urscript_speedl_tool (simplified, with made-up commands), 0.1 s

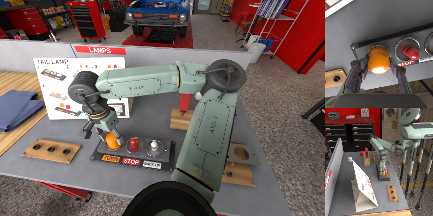R -200 440 270, 0 100 0, 92 0 -39, 53. Base. Head 8 45. Camera 509, 0 71 71, 100 0 0

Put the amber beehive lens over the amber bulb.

speedl(in_tool([0.000, 0.000, -0.003, 0.00, 0.00, 0.00]), a=5)
rq_move(120)
set_base([0.000, 0.000, 0.00])
set_head([0.00, 0.00])
